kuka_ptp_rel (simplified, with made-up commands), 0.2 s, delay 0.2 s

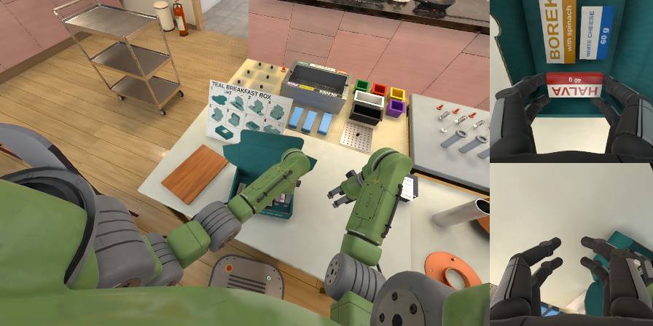R joints 16 -29 76 61 130 141 -11, 433 -280 940, 0 9 -100, -51 85 8, 30, tips 18 -23 147, 18 23 146, -18 23 146, -18 -23 146. L joints -37 -2 54 42 38 -115 -106, 446 -75 852, -1 0 -100, 100 -1 -1, 80, tips 19 52 146, 18 -44 146, -18 -41 147, -18 40 146. Torso joints 780. Base. Camera 100 13 1613, 52 11 -85, 21 -98 0

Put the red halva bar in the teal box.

R: PTP_REL {A1 0.01, A2 -0.07, A3 0.04, A4 0.05, A5 -0.01, A6 0.02, A7 -0.01}
R: GRIP(29.7)
L: PTP_REL {A1 -0.05, A2 1.17, A3 -2.56, A4 -0.76, A5 -1.46, A6 3.00, A7 -1.41}
L: GRIP(65.2)
L: SET_index({index_x 0.0, index_y 0.0, index_z 1.0})
